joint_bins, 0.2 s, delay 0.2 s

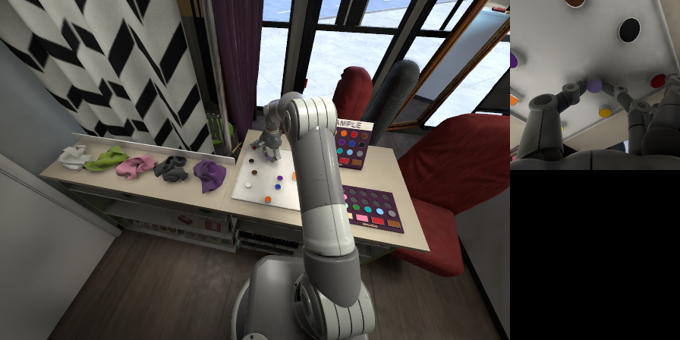R joints -14 50 -2 77 -14 61 -48, 706 156 33, 1 1 -100, 73 68 2, 26, tips 0 -27 176, 30 119 161, 0 23 178, -30 121 161. Torso joints 758. Base. Camera 16 165 771, 62 6 -78, 10 -99 0

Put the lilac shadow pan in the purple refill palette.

136 114 128 147 129 122 121 19 128 128 128 128 127 128 128 128 128 128 127 129 128 128 128 128
